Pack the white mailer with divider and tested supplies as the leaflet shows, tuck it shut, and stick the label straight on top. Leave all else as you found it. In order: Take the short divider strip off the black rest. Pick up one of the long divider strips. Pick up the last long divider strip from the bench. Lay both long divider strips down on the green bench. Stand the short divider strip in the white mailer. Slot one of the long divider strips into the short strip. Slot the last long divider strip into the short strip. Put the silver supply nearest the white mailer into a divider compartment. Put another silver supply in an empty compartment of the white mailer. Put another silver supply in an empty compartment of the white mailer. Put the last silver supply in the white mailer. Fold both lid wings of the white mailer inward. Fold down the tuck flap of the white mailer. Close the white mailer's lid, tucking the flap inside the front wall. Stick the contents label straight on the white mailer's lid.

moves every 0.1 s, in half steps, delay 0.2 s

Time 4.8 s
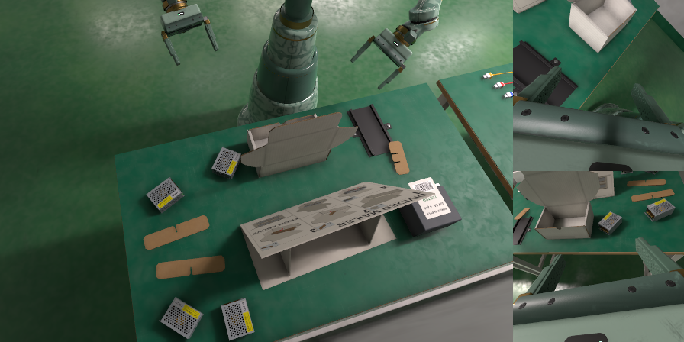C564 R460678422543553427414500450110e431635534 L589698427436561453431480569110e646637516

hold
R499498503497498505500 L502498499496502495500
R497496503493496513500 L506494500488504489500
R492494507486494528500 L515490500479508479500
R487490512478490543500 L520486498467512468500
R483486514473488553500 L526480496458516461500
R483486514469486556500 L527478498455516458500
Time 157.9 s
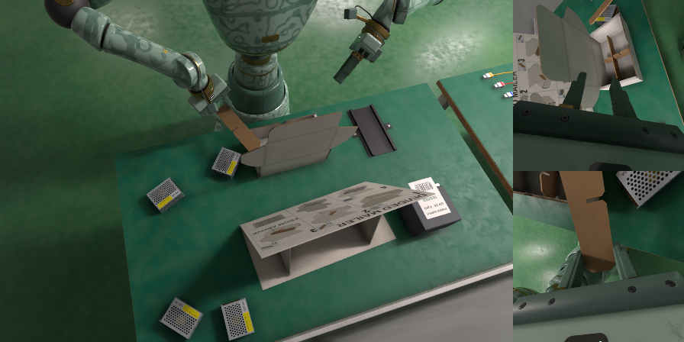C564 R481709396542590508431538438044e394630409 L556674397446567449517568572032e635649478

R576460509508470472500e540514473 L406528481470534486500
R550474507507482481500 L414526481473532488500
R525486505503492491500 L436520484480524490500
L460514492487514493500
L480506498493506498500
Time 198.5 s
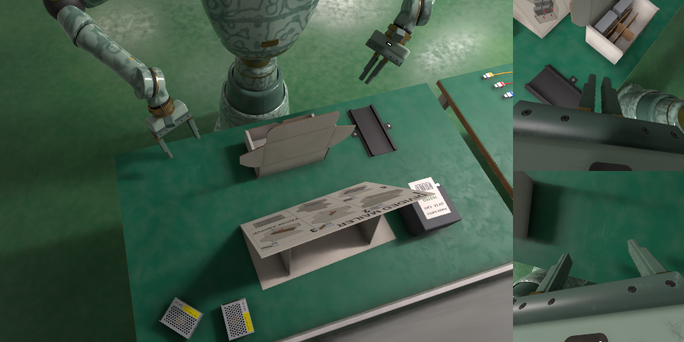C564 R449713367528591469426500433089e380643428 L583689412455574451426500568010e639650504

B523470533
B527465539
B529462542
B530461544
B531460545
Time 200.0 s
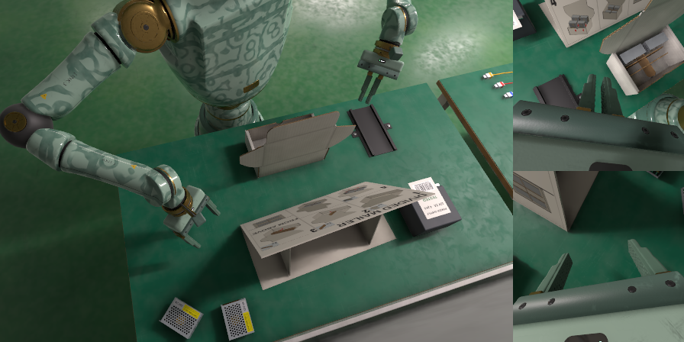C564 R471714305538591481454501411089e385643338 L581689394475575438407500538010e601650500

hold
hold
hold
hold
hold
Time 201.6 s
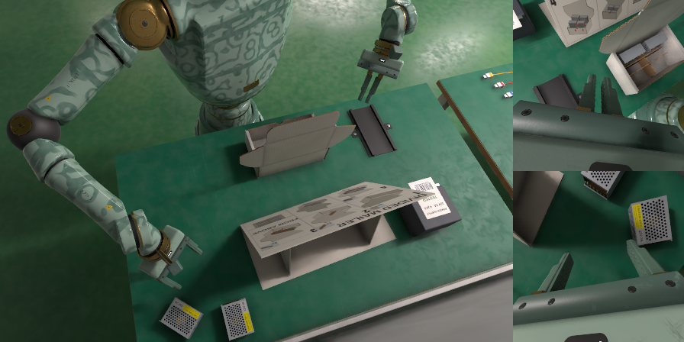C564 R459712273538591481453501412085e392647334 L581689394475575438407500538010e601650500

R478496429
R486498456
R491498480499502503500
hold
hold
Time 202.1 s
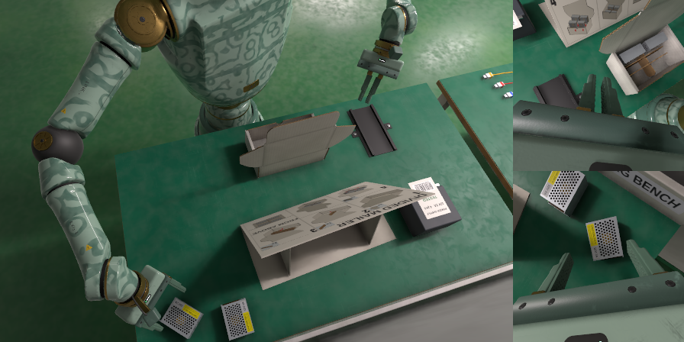C564 R453711254538590480453501412085e401650329 L581689394475575438407500538010e601650500

R500500500
hold
R500502500
R502510499
R505520496
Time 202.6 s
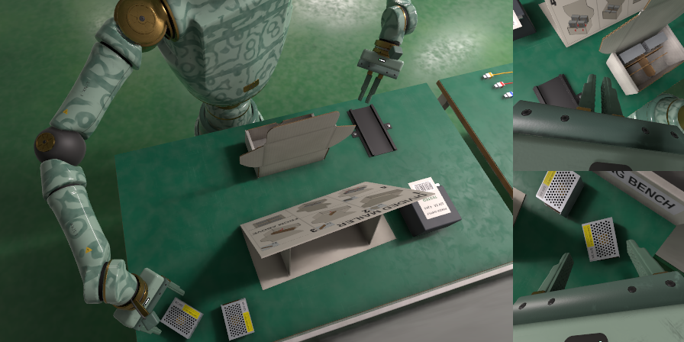C564 R453711254537591480452500412085e401650329 L581689394475575438407500538010e601650500

R508538493
R512552492
R512556492
R513554494
R511546494
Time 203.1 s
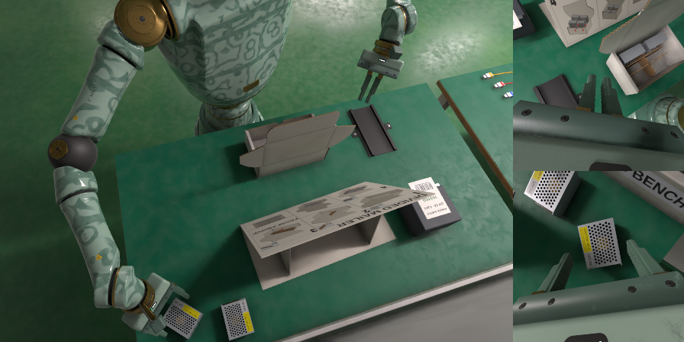C564 R455720252537591480452500412085e406654328 L581689394475575438407500538010e601650500

R509538495
R505528496
R504518499
hold
R500500500
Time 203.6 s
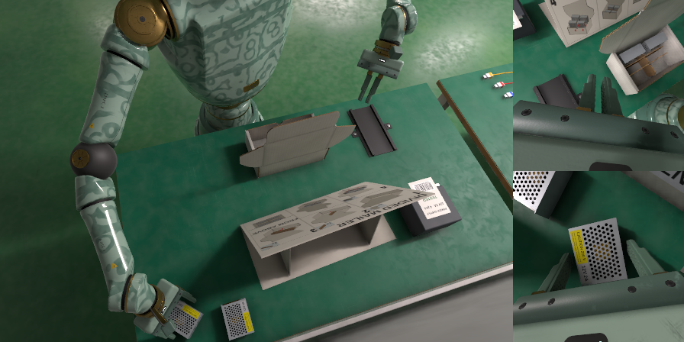C564 R457731251537590480452500412085e414660327 L581689394475575438407500538010e601650500

R500500500501500502467
R500500500
hold
hold
hold
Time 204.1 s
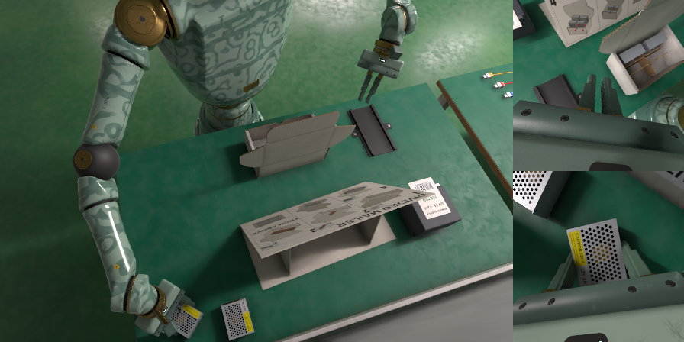C564 R458732250537591480452500412065e416660327 L581689394475575438407500538010e601650500

hold
R498486501
R497470503
R492448509
R491432518
R495434537499500498500
R507446561
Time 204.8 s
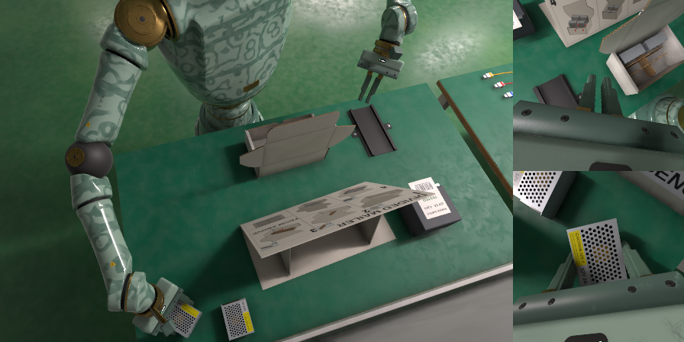C564 R457726251536591480452500412065e411658327 L581689394475575438407500538010e601650500

R518458583
R526466597
R529472600
R529476592501498497500
R522482571
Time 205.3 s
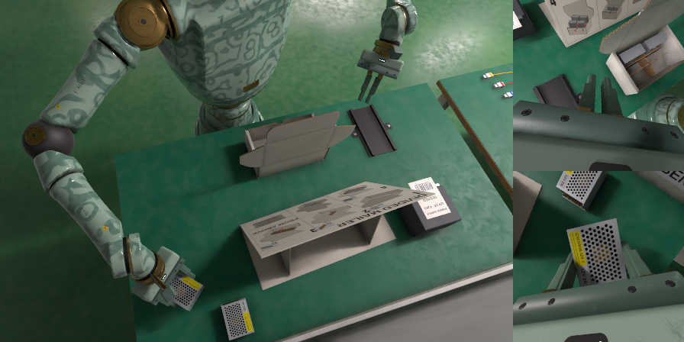C564 R460713269536591479452499412065e393648333 L581689394475575438407500538010e601650500

R514488546
R507494521
hold
hold
hold
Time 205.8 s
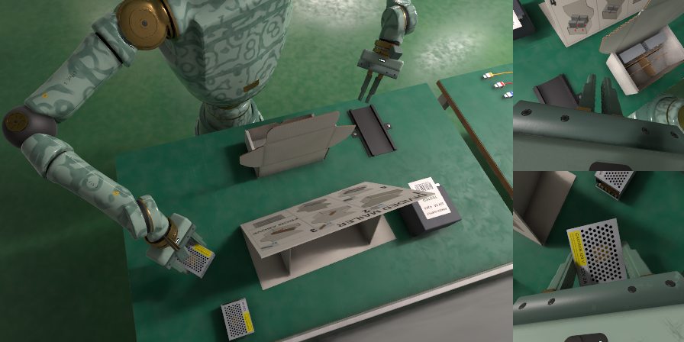C564 R465709285537591480453500412065e387643336 L581689394475575438407500538010e601650500

R501498502 B496503496
B489508488
B481514479
R497494505 B474520471
B468525465
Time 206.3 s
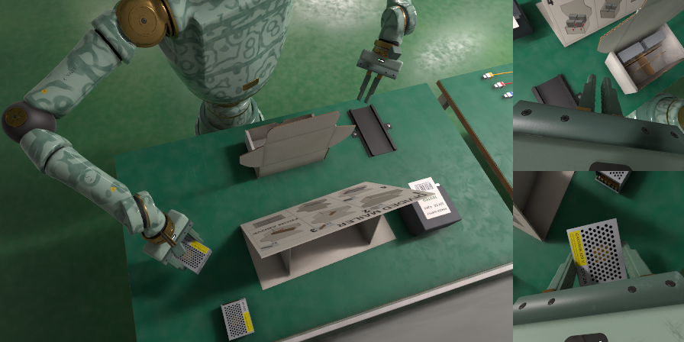C564 R461709289537591480451500413065e386643340 L580689395473575439408500540010e602650501

B464528460
B461531456
B460532454
B460532454
B461531456
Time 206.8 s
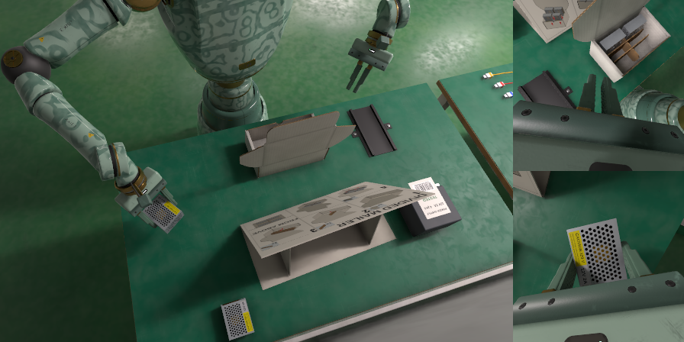C564 R440709317534591474439500421065e373643375 L572689405465575443415500553010e609650505

B463529459
B467526464
B473521470
B480516477
B487510485
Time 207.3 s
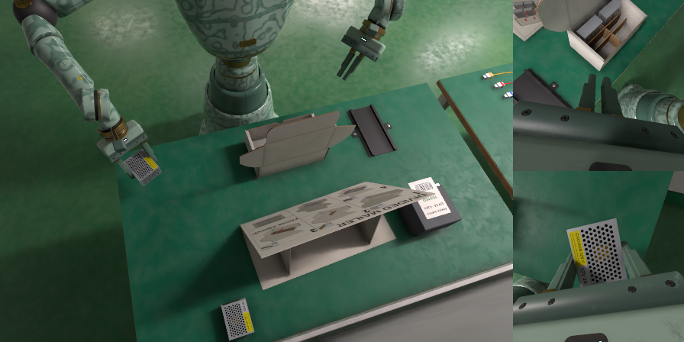C564 R422709349529590469427500431065e365643419 L567689416457574449424500565010e619650509

hold
hold
hold
hold
hold
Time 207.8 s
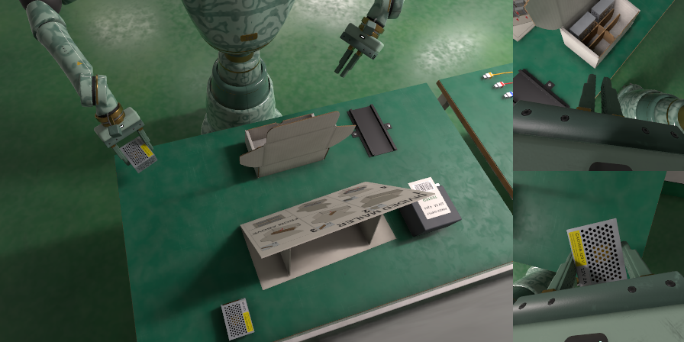C564 R419709356528591468425500434065e364643432 L566689418455575451427500568010e622650510

R515492508496492501500 L492494496497508497520
R535488512493482504500 L483488485494520494540
R564482518487468506500 L470478472489534487540
R588474527482454508500 L461470462484546482540
R603470533478448511500 L453466456481554481540
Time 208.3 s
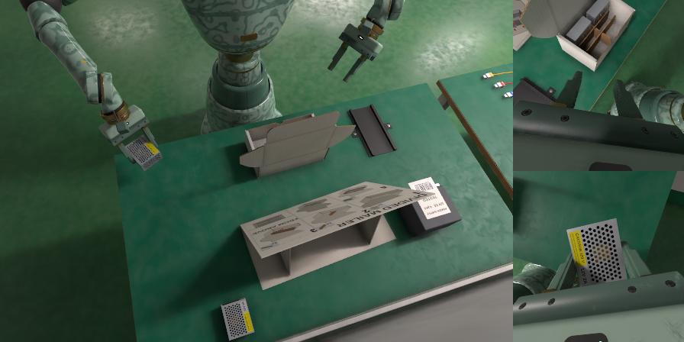C564 R424708358529590468431496428065e364643431 L563687416452575454434505575061e621652507

R607468533478446511500 L450464455483556478515
R609468533476444512500 L450462455483556478500
R609468533474444510500 L450464455481558479500
R609466535474446510500 L450464455481558479500
R608466535474446510500 L452464454481558479500
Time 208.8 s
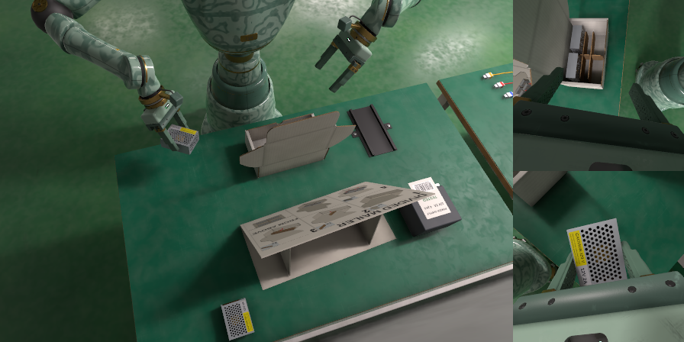C564 R452700366536587466476473407065e371649424 L550678403446578468482527595104e616656483

R608468535473448513500 L452464454481558479500
R608468535473448513500 L452464454481556479500
R610466537472448511500 L455466458481554479500
R608466537470448512500 L460470460481552481500
R608468537468448512500 L470476470485540486500
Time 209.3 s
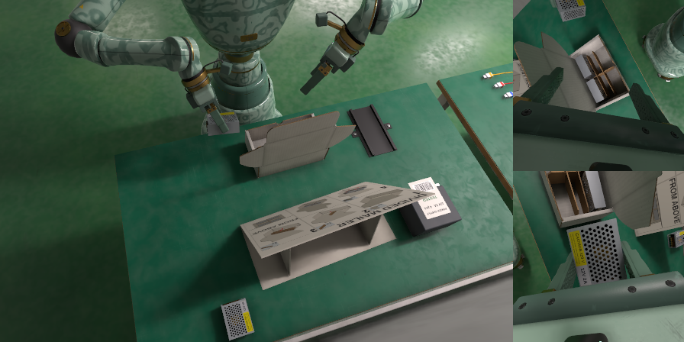C564 R482692374543583465527451417065e386654410 L536668391449584483539541583104e606646458

R608468535468450512500 L479484481491524490500
R603468535468452512500 L491492492494512495500
R596470533469456510500 L497496499
R571478526477466507500
R545484517487478504500
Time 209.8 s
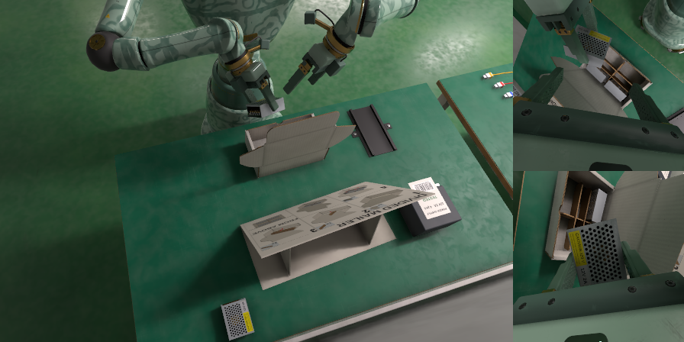C564 R511684383550578464565438456065e410651397 L530664385453588488564543564104e598637446

R519490509494490502500
R505496503
hold
hold
L498508501502498499500
L495518497
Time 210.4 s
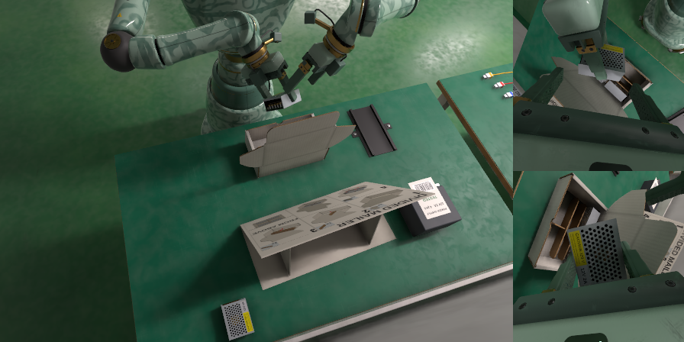C564 R519681386553577464572437472065e420648394 L530664385453588488563543565104e598637446

L491530497500498500500
L486538496500496500500
L486536496
L487530498
L489520499500500500500
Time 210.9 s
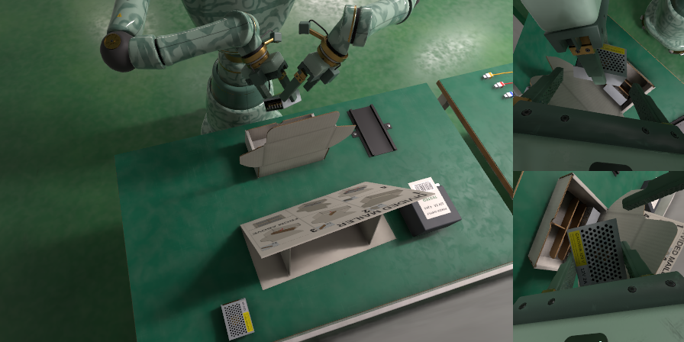C564 R519681385553577464572437471065e420648394 L528671384454588487562542567104e597641446

L494512500
hold
L498500501
L498498501500500500466
hold
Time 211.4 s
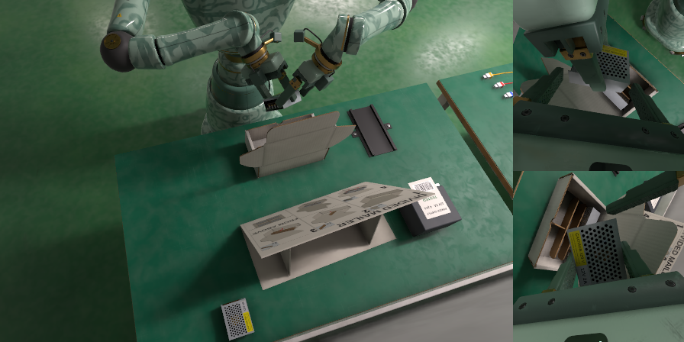C564 R519681385553577464572437471065e420648394 L526675383454588488562542567104e595643445

hold
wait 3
R501500502498500501515
hold
R501500502500500500500
hold
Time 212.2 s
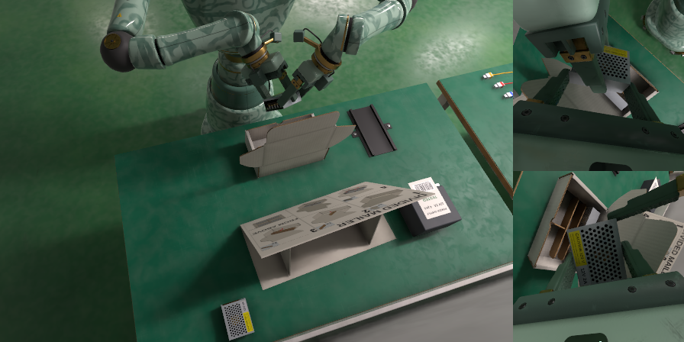C564 R519681386553577464572437472080e420648394 L526675383454588488562542567085e595643445

R495494504
R488484508
R476470512
R464458518504502499500 L501500502e498508501
R445454513511508494500 L501506504496502493500
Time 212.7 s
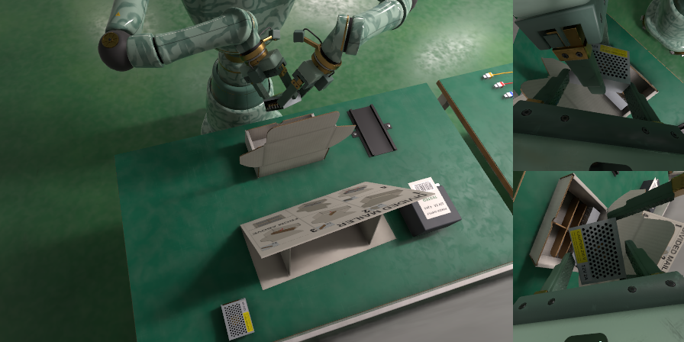C564 R518679387553577464572437472080e419647394 L526675383454588488562542567085e595643445

R427460500520514490500 L505516509491506484500
R412470486529520487500 L512530511482512470500
R400478477535524485500 L517544515476518457500
R397482472538526482500 L521552519472522450500
R394484470540528481500 L521552519469522447500
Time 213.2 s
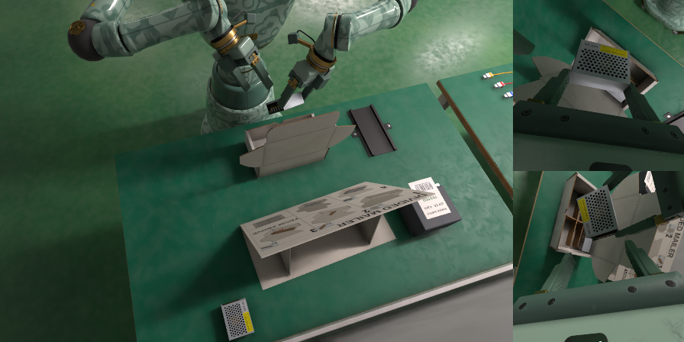C564 R499669387556578470562437453080e403644398 L528681385468593481573537558085e596643446

R398482469541528483500 L521550519469522447500
R403482472537526484500 L518546517471520448500
R419486477531522486500 L515538514476518457500e484464482
R443490485522514489500 L510526512483514472500e482460483
R468494491511508494500 L508514506491506484500e488470487
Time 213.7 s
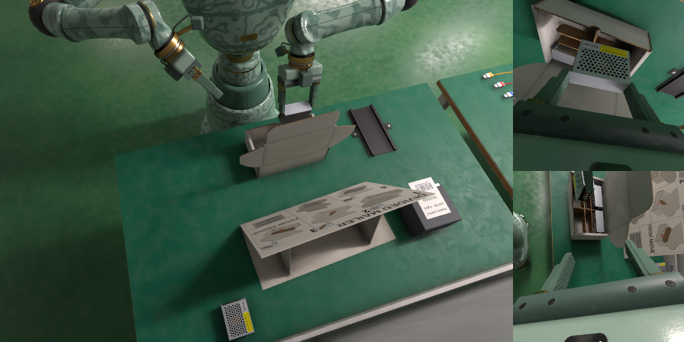C564 R472664380563576482536452420080e376642415 L534695389508590457594508534085e595638444

L505504503496502493500
R500498500502500499500
R501498502
R499500503500500500500
L503502501500498500500
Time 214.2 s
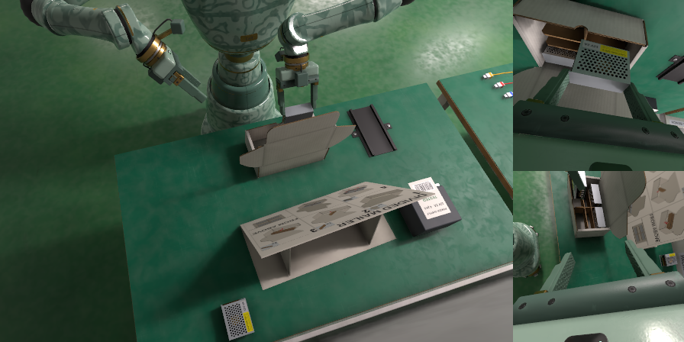C564 R467663378565574485530457415080e370640421 L535697390515585450596500530085e592631441

L508508500502496499500e500496500
L511518496502494499500e499492498
L511530496501494502500e495500497
L508540498e492502494
L502546499e489510493
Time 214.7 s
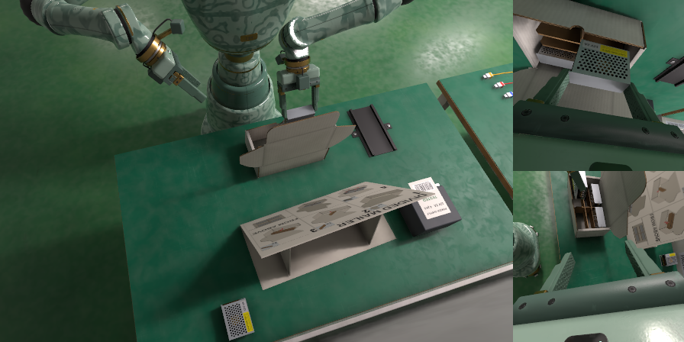C564 R466663378565574485529457415080e370640421 L537700389517586452595500533085e592631441

R500498500 L499548503
L498542501
L498538501
L498532501
L499528503
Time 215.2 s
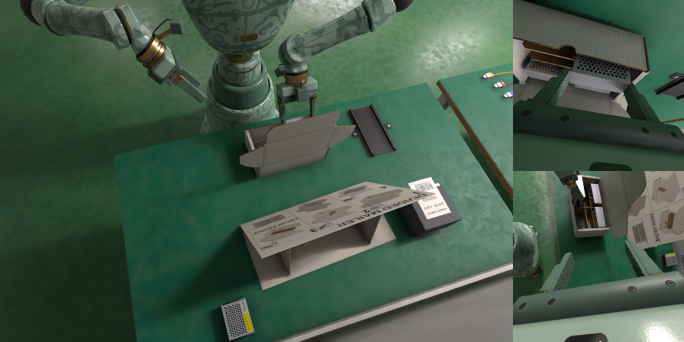C564 R467663378565574485529457415080e370640421 L538713389517586452594500533085e590635440

L501524502
L501518502
L501512502
L501508502
hold
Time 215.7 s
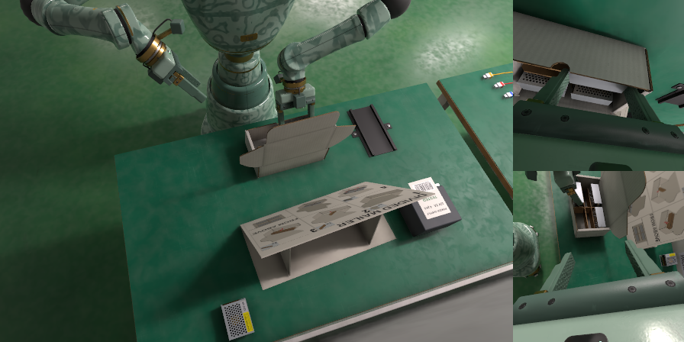C564 R467663378565574485529457415080e370640421 L538719389517586451594500533085e588640440

hold
L500500500500500500500
hold
hold
hold
hold
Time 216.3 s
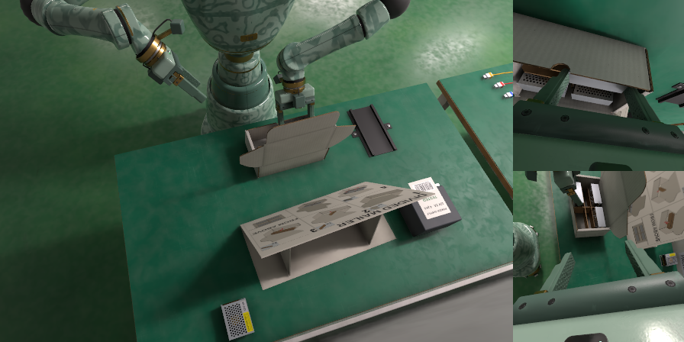C564 R467663378565574485529457415080e370640421 L538720389518586451594500533085e588640439

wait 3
L500500500500500500510
L500500500500500500504
hold
L501496502
L503492501501500502500
L501474504
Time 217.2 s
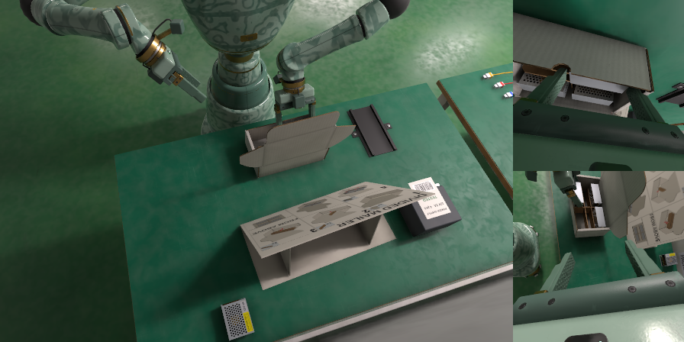C564 R466663378565574485529457415080e370640421 L537720389518586451594499533095e588640439

L499450509
L497432516501494504500
L496424520503488510500
L492424521504478518500
L492428521507466529500
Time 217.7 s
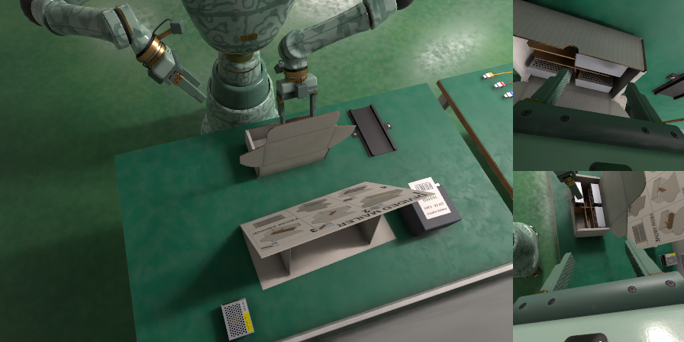C564 R466663378565574485529457415080e370640421 L537708391516586452593503536089e590634440

L490432522510458537500
L490434522509454541500
L490434522509452541500
L490434520509452541500
L490432520509454541500
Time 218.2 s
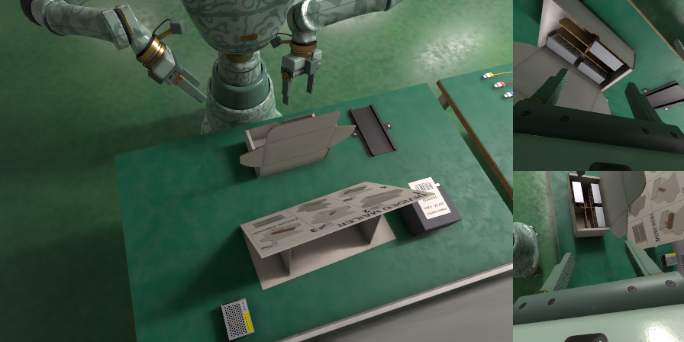C564 R467663378565574485529457415080e370640421 L534689397503592462570525566089e598628445

L490432520509454543500
L489432518509454543500e522516524
L489434518509454541500e520518523
L489432518509454541500
L489432518509452541500
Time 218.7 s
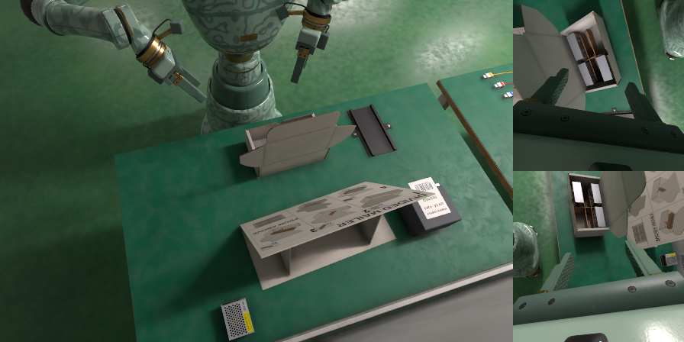C564 R467663378565574485529457415080e370640421 L531670403481592466522537590089e605630452

L489432518509452541500
L490430516509454543500
L490430516509454543500
L490430516507454542500
L490432514507456542500
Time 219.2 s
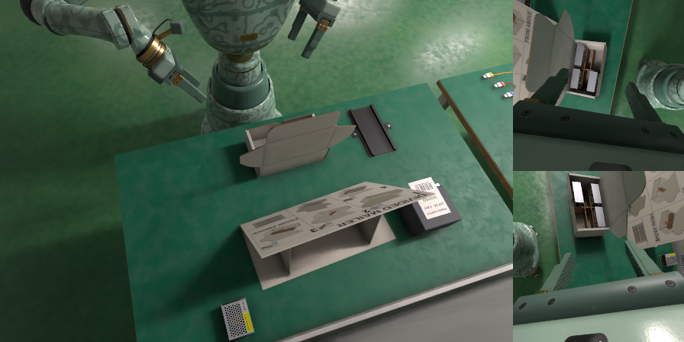C564 R466663378565574485529457415080e370640421 L528651407462584461467527590089e609633458

L492434513508456539500
L493446511508464531500
L494462508505476522500
L497478505502486514500
hold
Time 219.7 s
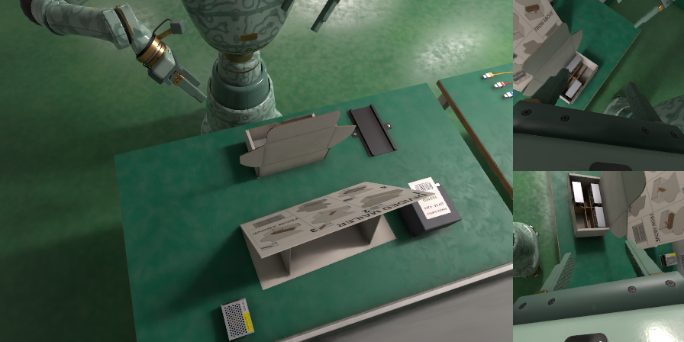C564 R467663378565574485529457415080e370640421 L526635411453572450430503571089e610634459

hold
hold
hold
L500500500 B502499502
B506496506
B509493510
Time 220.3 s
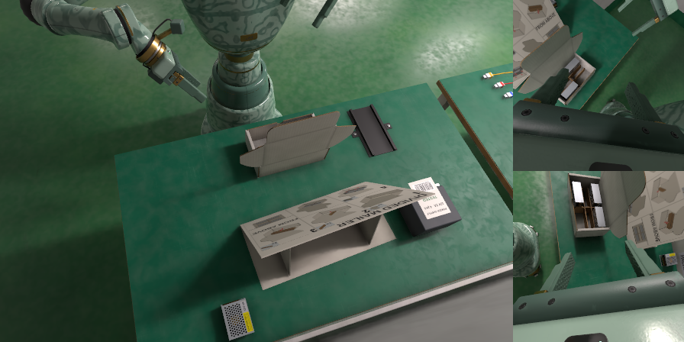C564 R467663378565574485530457415080e370640421 L526633411452571448427500568089e610634459

B513491513
B516490517
B519488520
B522486523
B524484525
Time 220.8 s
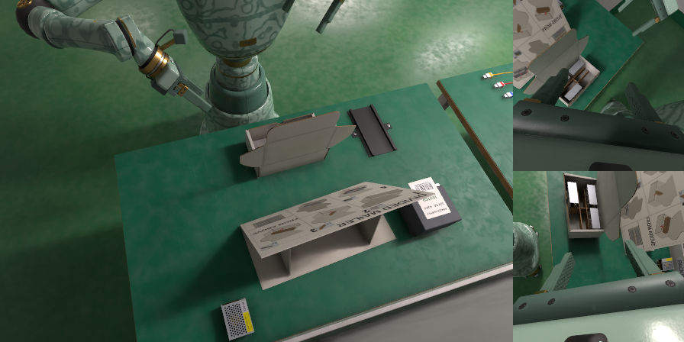C564 R470663370566574488534457416080e372640410 L528633406454571446424500564089e610634458

B526482527
B528482528
B529482529
B529481530
B529481530
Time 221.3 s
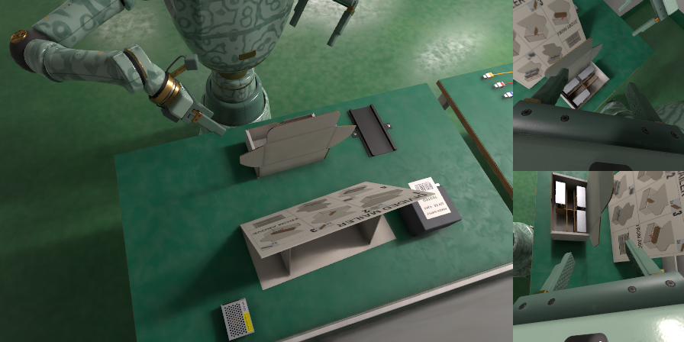C564 R479663353567574495542457420080e377640384 L533633394460571442418500557089e609634455

B528481530
B527482529
B526483527
B525484524
B522486522
